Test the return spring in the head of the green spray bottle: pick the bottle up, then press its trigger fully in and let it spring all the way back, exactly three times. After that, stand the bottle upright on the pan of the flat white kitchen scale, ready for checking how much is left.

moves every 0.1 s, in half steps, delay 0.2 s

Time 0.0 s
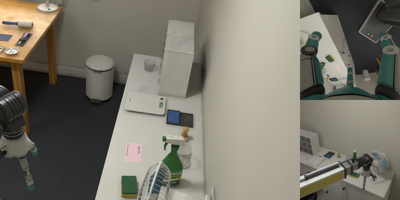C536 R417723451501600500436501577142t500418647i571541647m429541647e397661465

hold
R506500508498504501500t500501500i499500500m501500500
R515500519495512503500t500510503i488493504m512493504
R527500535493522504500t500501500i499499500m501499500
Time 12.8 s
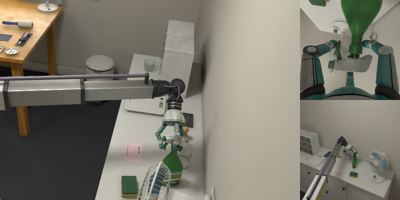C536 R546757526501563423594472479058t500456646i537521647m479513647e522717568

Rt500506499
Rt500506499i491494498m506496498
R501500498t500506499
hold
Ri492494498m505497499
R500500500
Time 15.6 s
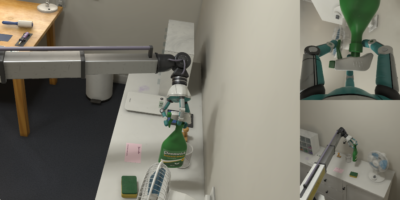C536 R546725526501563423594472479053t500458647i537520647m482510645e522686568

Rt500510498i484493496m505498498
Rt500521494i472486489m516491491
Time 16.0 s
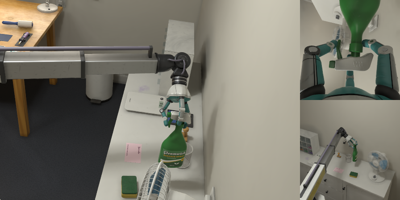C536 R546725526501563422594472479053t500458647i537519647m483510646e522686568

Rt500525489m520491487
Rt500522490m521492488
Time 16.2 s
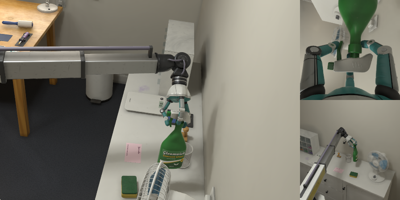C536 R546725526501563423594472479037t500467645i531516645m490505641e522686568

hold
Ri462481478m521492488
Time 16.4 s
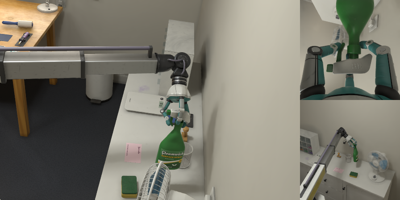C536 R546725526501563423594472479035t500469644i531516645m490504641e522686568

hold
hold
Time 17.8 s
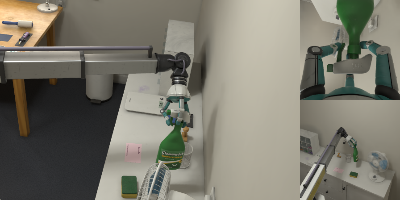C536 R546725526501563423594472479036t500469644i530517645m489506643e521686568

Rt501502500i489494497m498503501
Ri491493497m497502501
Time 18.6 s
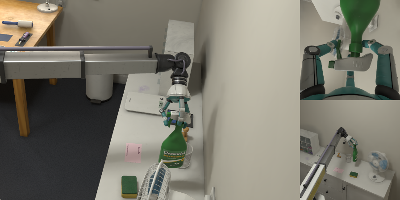C536 R546725526501563423594472479052t500458647i536519647m484511645e522686568

Ri490496497
hold
hold
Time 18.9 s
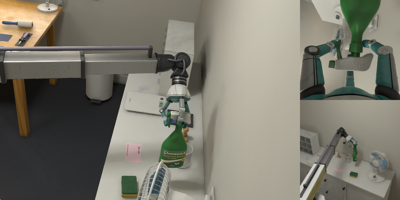C536 R546725526501563423594472479053t500458647i536520647m483510645e522686568

Rt500505499
hold
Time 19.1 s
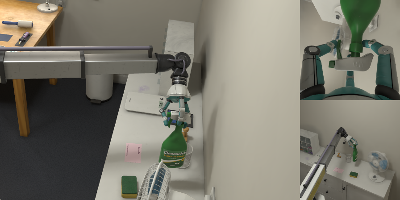C536 R546725526501563423594472479053t500458647i536520647m483510645e522686568

hold
Rt500514497i479490494m509495496
Rt500525492i467482485m521488487
Rt500533487i458477477m528484480
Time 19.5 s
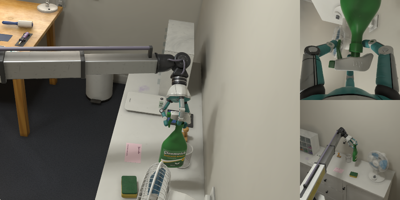C536 R546725526501563423594472479053t500458647i536520647m483510645e522686568

Ri460478477m523488485
Rt500523490i462481478m520492488
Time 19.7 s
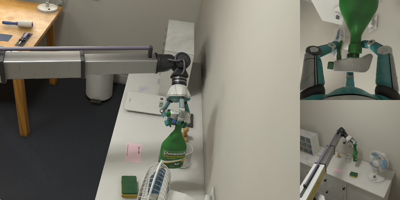C536 R546725526501563423594472479038t500466645i532516645m490505641e522686568

hold
Ri462482478
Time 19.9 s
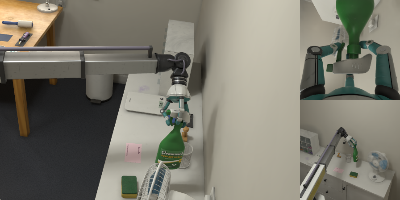C536 R546725526501563423594472479035t500468644i531515645m490504641e522686568

Rm521492488
hold
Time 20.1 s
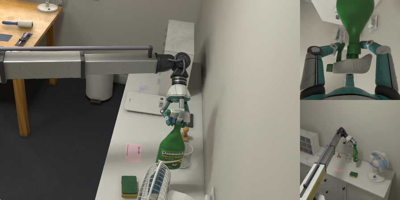C536 R546725526501563423594472479035t500468644i531516645m490504641e521686568

hold
Rt501517494i469486485m515497494
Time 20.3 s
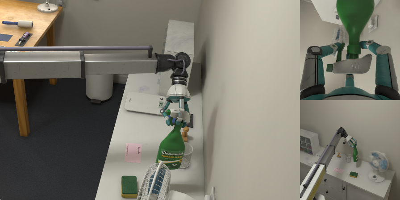C536 R546725526501563423594472479035t500468644i531516645m490505641e521686568

Rt501510497i476490490m508501499
Rt501506498i481493493m502504501
Rt501503499i485495495m500504501
Rt501502500i487495496m499504501
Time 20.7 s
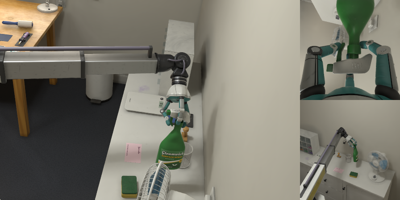C536 R546725526501563423594472479036t500468644i531516645m489505642e521686568

Rt501502500i490494497m498503501
Ri491493497m497502501
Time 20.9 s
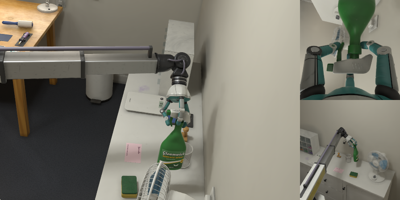C536 R546725526501563423594472479041t500465645i531519645m488507643e521686568

Rt500505499i492494498m497501501
Rt500505499i492494498
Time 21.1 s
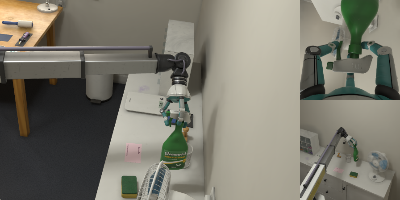C536 R546725526501563423594472479046t500461646i532520646m487510644e522686568

Ri491495498
Rt500505499m499499500
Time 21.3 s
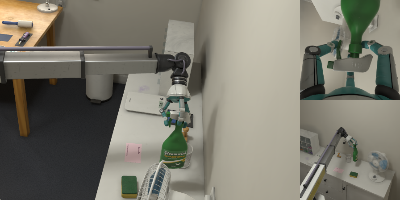C536 R546725526501563423594472479050t500460646i534520646m485511645e522686568

Ri490496498
hold
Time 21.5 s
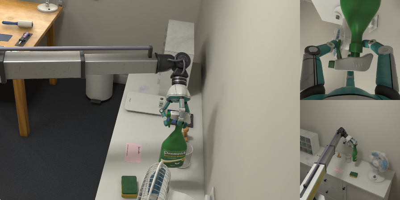C536 R546725526501563423594472479052t500458647i536520647m484511645e522686568

hold
Rt500514496i479489493m508495496
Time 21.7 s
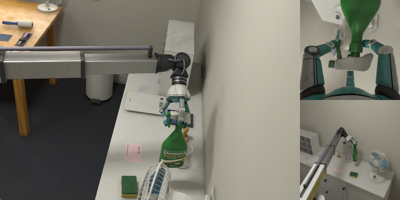C536 R546725526501563423594472479053t500458647i536520647m484511645e522686568

Rt500525492i466482485m521488487
Rt500533487i457477476m528484480
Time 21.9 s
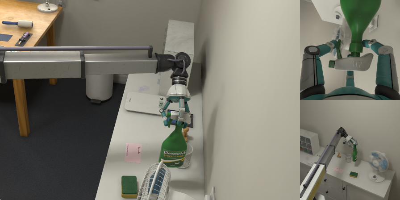C536 R546725526501563423594472479053t500458647i537520647m483510645e522686568

Rm522488485
Rt500524490m520491488
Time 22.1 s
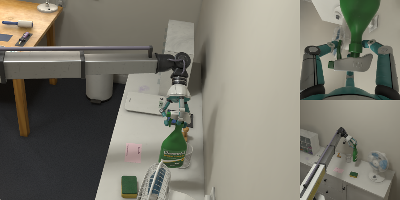C536 R546725526501563423594472479043t500462646i533518646m488507642e522686568

Rm520492488
hold
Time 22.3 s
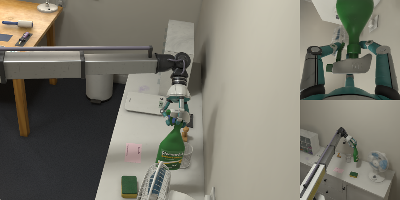C536 R546725526501563423594472479035t500468644i531515645m490504640e521686568

hold
hold
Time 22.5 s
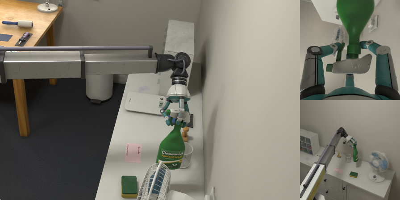C536 R546725526501563423594472479035t500468644i530516645m490505641e521686568

Rt501517494i469485485m515496494
Rt501511497i476489490m507501499
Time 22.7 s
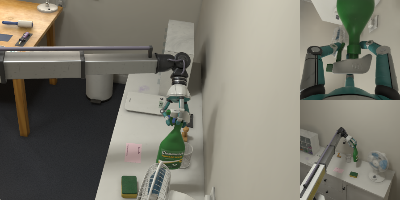C536 R546725526501563423594472479035t500468644i530516645m490505641e521686568

Rt501506498i482492493m502504501
Rt501503499i485494495m500504502
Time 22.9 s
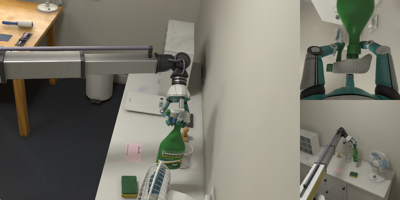C536 R546725526501563423594472479036t500468644i531516645m490505642e521686568

Rt501502500i487495496m499503502
Rt501503500i489494497m498502502
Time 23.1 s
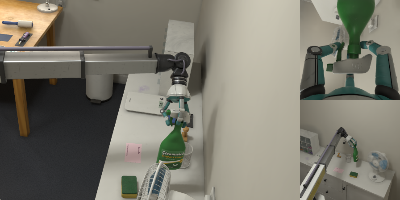C536 R546725526501563423594472479039t500466645i531518645m489507643e521686568

Rt501504499i491494497m497502501
Ri492494497m497501500
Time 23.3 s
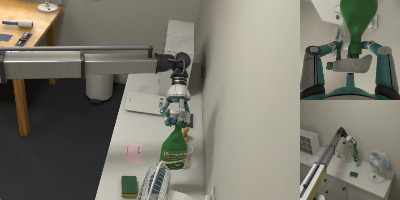C536 R546725526501563423594472479044t500462646i532519646m488509644e521686568

Rt500505499i492494498
Ri491495498m498500500
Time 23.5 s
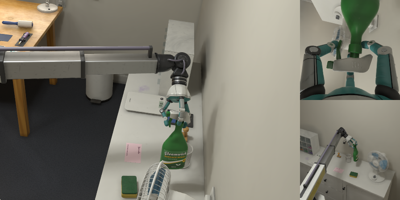C536 R546725526501563423594472479047t500460646i533520646m486510645e522686568

Rt500506499i490495498
hold
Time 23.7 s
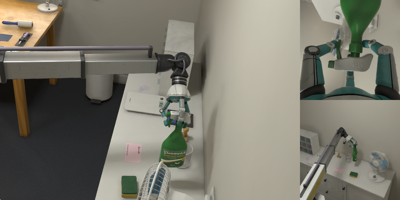C536 R546725526501563423594472479052t500459647i536520646m484510645e522686568

Rt500505499i489496498m503498499
hold
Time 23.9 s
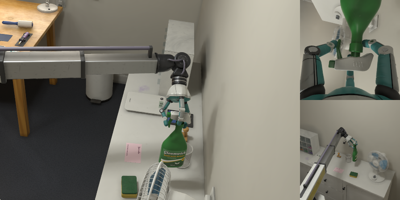C536 R546725526501563423594472479053t500458647i537520647m483510645e522686568

Rm501499500
R498500506
R498498514501498498500m499499500
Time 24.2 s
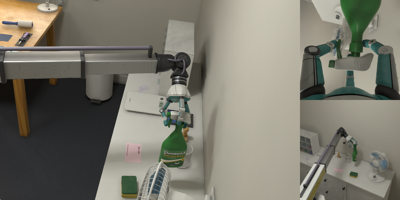C536 R546725526501563423594472479052t500458647i537520647m484510645e522686568

R500498527501496498500
R500498542500494500500
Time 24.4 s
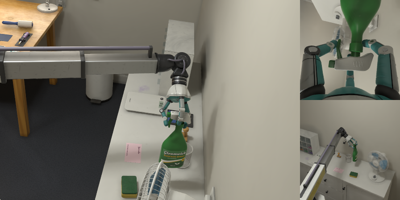C536 R546725526501563423594472479052t500458647i537520647m485510645e522686568

R502500557500490500500i489497498m502499499
R501500571502488501500
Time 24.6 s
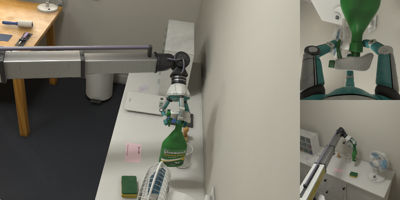C536 R546725529502563423594472480052t500458647i537520647m484509645e521686570

R499500587502486499500
R498500604502484499500i488496497m500499500
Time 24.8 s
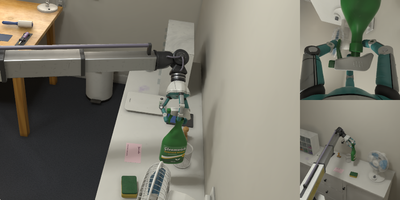C536 R547725534504563423595472483052t500458647i537520647m484509645e520686575

R495500613502482499500
R493500615502482499500m501500499
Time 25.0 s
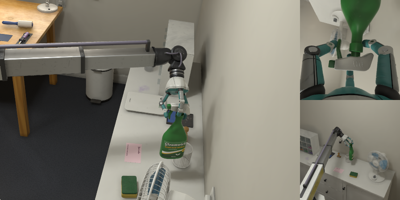C536 R547725542508564423595472487051t500458647i537521647m485508644e519686582

R491500614502482499500
R487500613501482498500
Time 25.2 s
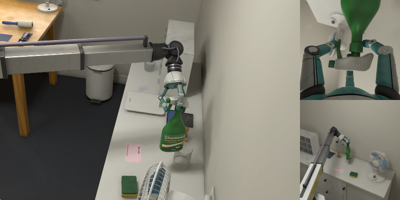C536 R547725550511564424596472491051t500458647i537520647m485508644e516686592

R485498612501482498500i489497497m500500501
R482500614502482501500m501500500
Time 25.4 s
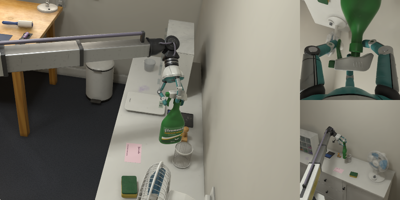C536 R546726562516564425596472497051t500458647i537520647m485508644e513686601

R480500613502482501500m500499500
R477500612502482499500
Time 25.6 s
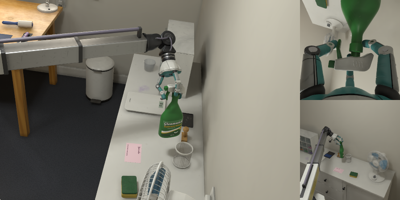C536 R545726576523564427596472505051t500458647i536521647m485508644e509686611

R473500609502482499500
R471500610502482499500
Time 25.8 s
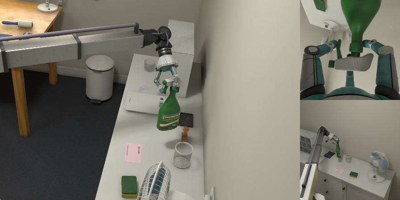C536 R543726588527565428595472510051t500458647i537521647m485508644e505686620

R469500610502482501500
R467500609501482498500
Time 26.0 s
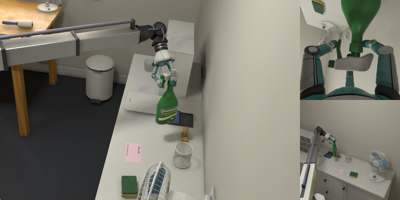C536 R541726599531565430594471516051t500458647i536521647m485508644e500686629

R463498608502482499500m501501500
R459498607502482499500
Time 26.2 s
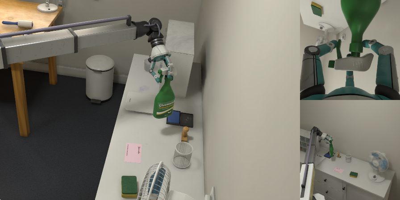C536 R538726610536565433593472522051t500458647i536521647m485508644e496686638

R458500606502482501500
R456502606500482500500
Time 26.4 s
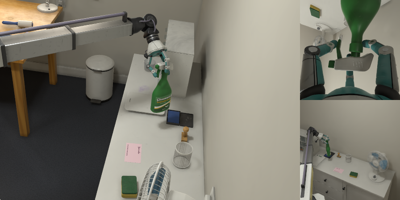C536 R535726621540565435592471528051t500458647i536521647m485508644e490686646

R457500600501484498500i488498498m500499500
R458500592502484499500
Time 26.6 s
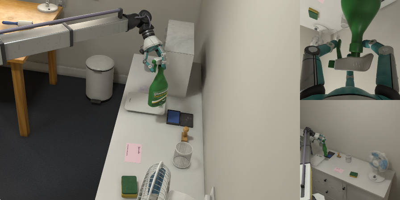C536 R532726629543565438590471532051t500458647i536521647m485509644e485686654

R462498578502486499500
R466498565502488501500
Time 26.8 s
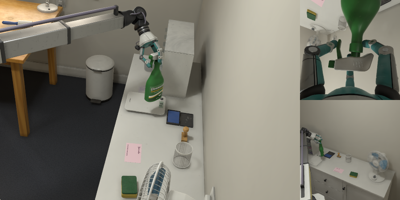C536 R527727642548565441588471539051t500458647i536521647m485509644e479686662

R472498552502492501500
R478500539502494501500
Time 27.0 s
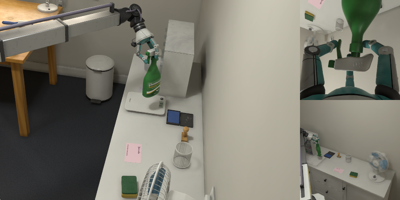C536 R523727650551565444585471543051t500458647i536522647m485508644e474686668

R483500528
R486498519501496498500i489496498m501501499
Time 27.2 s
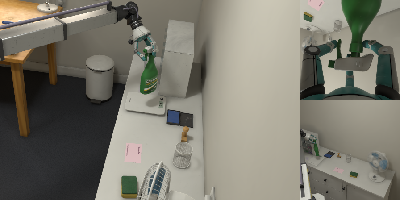C536 R520726656552566445584471545051t500458647i536522647m485508644e471686672

R491498510
hold
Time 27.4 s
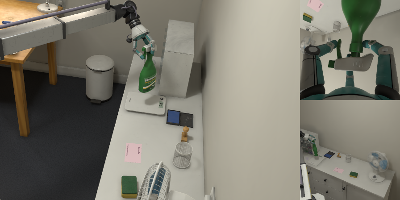C536 R519727659553566446584471546051t500458647i536522647m485508644e469686674

R498500499500500500500
hold
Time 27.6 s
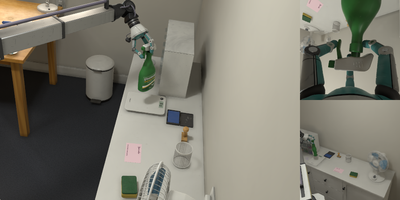C536 R518726660554566447583470548051t500458647i536521647m485509644e468686675

hold
hold
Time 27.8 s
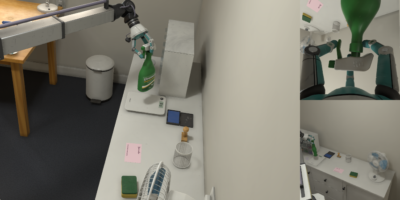C536 R518727660554566447583471548051t500458647i536521647m485509644e468686675

R498508499e497514503
R498522501e497528503
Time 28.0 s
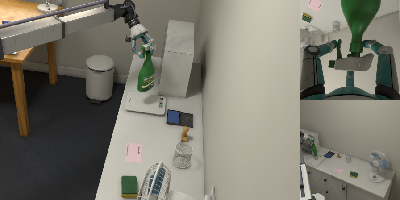C536 R518727660554566447583471548051t500458647i536521647m485509644e468686675

R498540501e499540502
R498552499e502546499
